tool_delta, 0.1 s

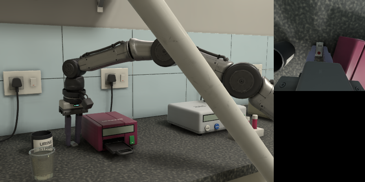R -207 270 819, -10 99 14, 81 0 58, 19. Camera 285, 0 13 99, 100 0 0

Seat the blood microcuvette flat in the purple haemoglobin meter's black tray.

R497498470500500502497
